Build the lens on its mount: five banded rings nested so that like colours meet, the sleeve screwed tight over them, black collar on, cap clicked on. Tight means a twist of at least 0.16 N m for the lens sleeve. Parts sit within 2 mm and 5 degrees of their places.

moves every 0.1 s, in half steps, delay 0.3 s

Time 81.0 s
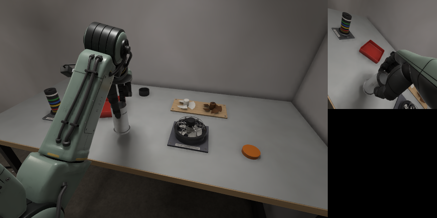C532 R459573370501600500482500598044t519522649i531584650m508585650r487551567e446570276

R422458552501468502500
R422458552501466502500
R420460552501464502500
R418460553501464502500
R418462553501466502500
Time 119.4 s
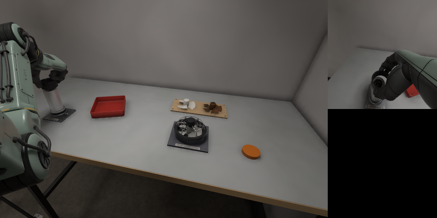C532 R379569409456588520542500591053t520520649i530591650m508591650r487552567e428564301

R500516500
R500512500
R502506499
hold
hold
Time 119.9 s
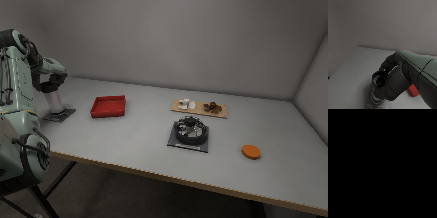C532 R378573409456588520542500591053t520520649i530591650m508591650r487552567e428564300

hold
R500516500
R500532500
R500540500
R499542498
R499544498
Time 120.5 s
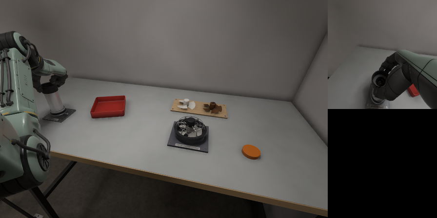C532 R378575409456588520542500591053t520520649i530591650m508591650r487552567e429565299

R500542500
R502542499
R502540499
R500534500
R500524500
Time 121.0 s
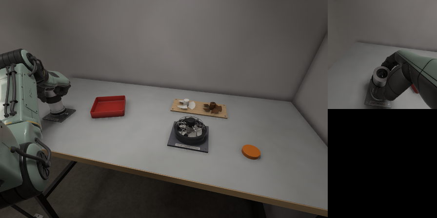C532 R378587409456588520542500591053t520520649i530591650m508591650r487552567e431566296

R500520500
R500514500
R502508499
hold
hold
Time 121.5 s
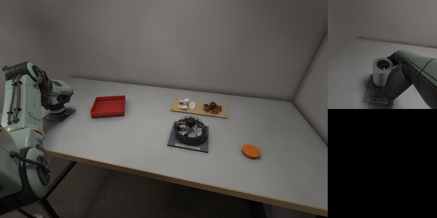C532 R378595409456588520542500591053t520520649i530591650m508591650r487552567e432567294

Rt499514498i500493499m500494499
Rt499510498i500495499m500496499
R500500500500502500500t500503500i500498500m500499500
Rt501500500i499500500m500501500
R499500498500502500500t501499500i499501500
Ri500501500m500501500
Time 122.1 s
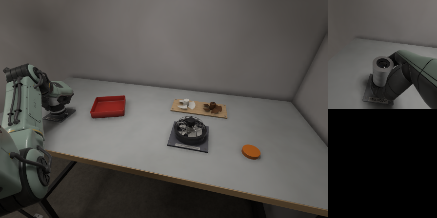C532 R378596409456588520543500590053t519519648i531591650m508592650r487552567e432567293

R498500501t500499500i500501500m500501500
Rt500497500i500503500m500503500
R500494500t500493500i500507500m500506500r500498504
R502486499t500491500i500509500m500509500r500498506
R506468498500504500500t499490500i500510500m500511500r500499506
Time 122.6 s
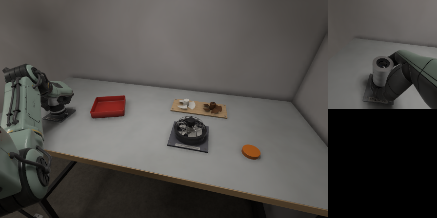C532 R378596409457588521544500590057t520517649i531593650m508593650r487552567e432567293

R508450494500506500500t499492500i500509500m500510500r500499507
R514426492500508500500t500495500r500499506
R521410489500512500500r500498505
R541418483500514500500
R561438475500516500500
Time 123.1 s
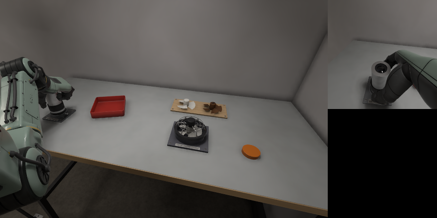C532 R379587408457587523547500588083t519505649i531607650m508607650r487550576e431566294

R583466470497516499500
R597488467497514499500
R602498465500512500500
R600498465500514500500
R600498465499514498500
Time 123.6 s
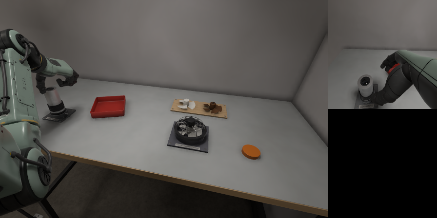C532 R393571403460587528558500581086t520503649i531608650m508609650r487548579e433567293

R600500465499514498500
R600502465499512498500
R600502465500512500500
R600502465502516499500
R600502463501518497500
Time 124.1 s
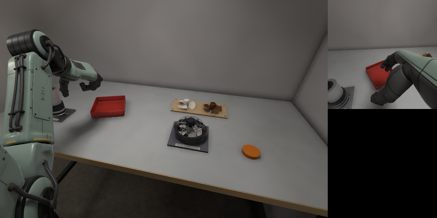C532 R421570393464587533568501574086t520503649i531608650m508609650r487548579e441569280

R598504464499520498500
R590504467499520498500
R555502482499514498500
R517500495
hold
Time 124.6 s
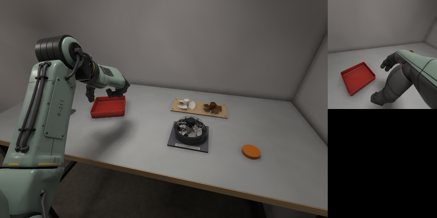C532 R449571384469587538578500563086t520503649i531608650m508609650r487548579e444570268

hold
R500500500
R502500499
R504500498
hold
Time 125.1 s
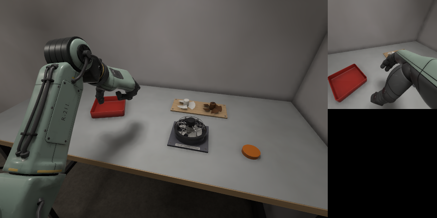C532 R456571381471587540581500558086t520503649i531608650m508609650r487548579e443570266

hold
hold
R541502485500510500500
R585504469500518500500
R600504463500520500500
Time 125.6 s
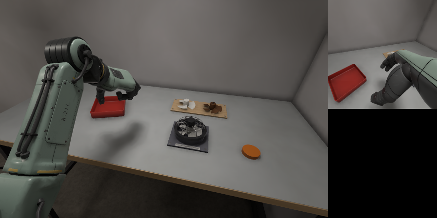C532 R457571381472587540581500558086t520503649i531608650m508609650r487548579e443570266

R600504463500522500500
R600504463500522500500
R600506465499522498500
R598508466499522498500
R598508466499522498500
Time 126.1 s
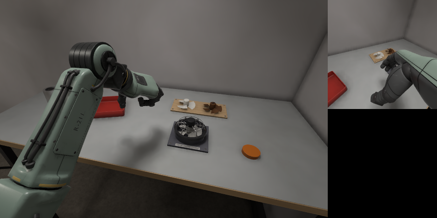C532 R480572373478587544590501544086t520503649i531608650m508609650r487548579e441570263

R600510463499524498500
R598514464499524498500
R598516466499522498500
R598516466499522498500
R598520466499522498500
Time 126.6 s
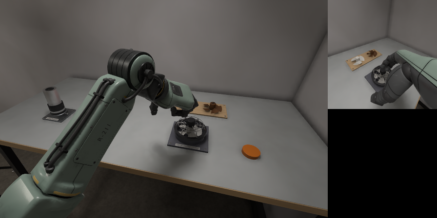C532 R508574364487587548597501525086t520503649i531608650m508609650r487548579e441570266

R598522466499520498500
R596526465499518498500
R596528465499520498500
R595532468499522498500
R593534468499522498500
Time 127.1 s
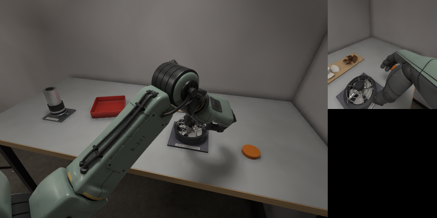C532 R538580354497587550600501505086t520503649i531608650m508609650r487548579e448570273

R593534468498522496500
R591536469498524496500
R581538475499520498500
R567538483499516498500
R545532494499510498500
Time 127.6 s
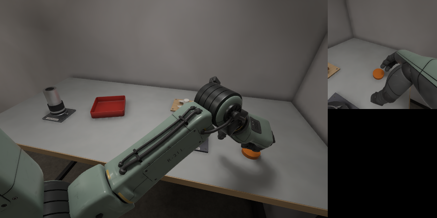C532 R561589346506587549599501487086t520503649i531608650m508609650r487548579e455569277

R524526501
R512518504
R504510505
hold
R500502500
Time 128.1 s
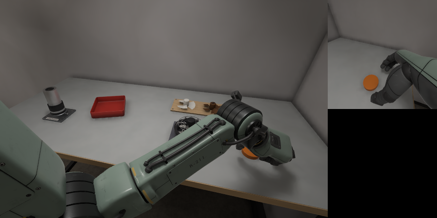C532 R575597343511587548597500478086t520503649i531608650m508609650r487548579e463568280

hold
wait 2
Rt500498500i499503500m499493499
Rt500493500i496508500m498473489
Rt500488500i493512500m498450464
Rt500487499i493510499m500454447
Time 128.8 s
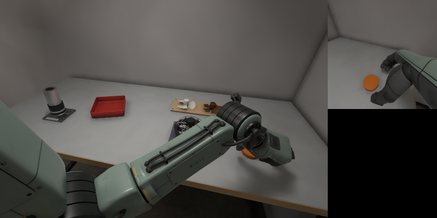C532 R575598343511587548597500477086t520503649i531609650m508609650r487548579e463568280

Rt500491499i493507498
Ri497504499m501494481
Ri498505498m501498492
Ri499502499m501500494
R501502502t500501500i499494501
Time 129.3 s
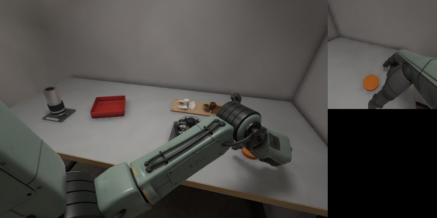C532 R575598343511587548597500477081t520488648i521622650m507553596r487548579e463568280

R503514514t500505501i499489502
R506526526t500508501i500488501
R507530527t500510501i500489501
R506528526t500510500i500490500
R505526524t500510500i500490500
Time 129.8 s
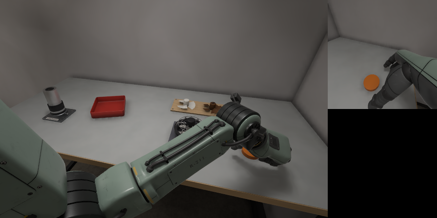C532 R576601345511587548597500477075t520490648i519616650m508553589r487548579e464567282

R504522520t500510500i500490500
R503512512t500511500i500490500
Rt500511500i500489500
R500502500t499511500i500489500
Rt499510500i500495500
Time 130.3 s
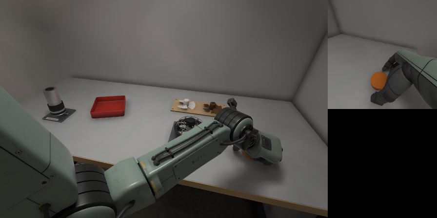C532 R578608352511587548597500478051t520506649i520600650m508553589r487548579e467566284

Rt499511500i500496500
Rt499501499i500495499
Rt500506499i501489498m500500497r500501498
Rt500511499i502483497m500499496r500500496
Rt500514498
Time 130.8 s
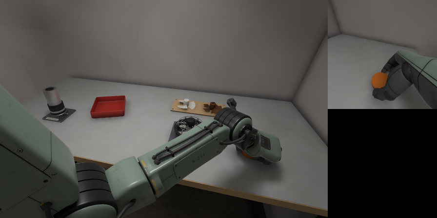C532 R578607352511587548597500477036t520516649i520590650m508553589r487548579e467566284

Rt500517498i502484497m500500496r500500497
Rm500500496r500500497
Rm500500496r500500497
R500498500t500520497i502481496m500500496r500501497
R496478502500496500500t501528495i504473493m500500496r500501497
R491452504500492500500t501529495i504472493m500500496r500501497
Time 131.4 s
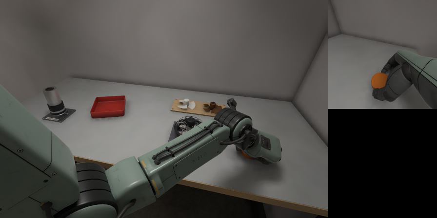C532 R578608352511587548597500477035t521516649i520588650m508552583r487549574e467566284

R474442506500488500500t501530495i504471493m500501497r500501497
R453444513500486500500
R434444518500484500500
R421440524501482502500t502530494m500501499r500502499
R416438526501480502500
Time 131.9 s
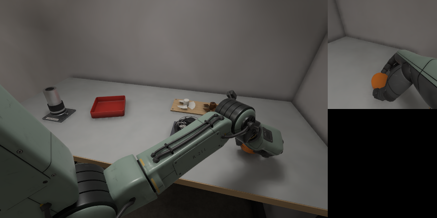C532 R575599353509587549598500483034t520516649i519587650m508552577r487550569e466567283

R416440526500480500500
R413442525500480500500
R411444526501480502500
R407450527501480502500
R406456528501480502500
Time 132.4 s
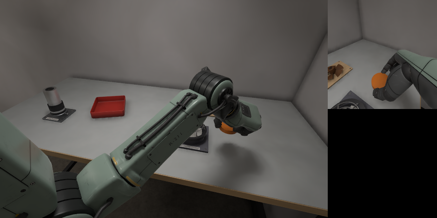C532 R553583359501587549600499499035t520517649i519588650m508554576r487552568e458568280

R404462529501480502500
R402468530501480502500
R400474530499478503500
R400478530499476503500
R398484531501476502500
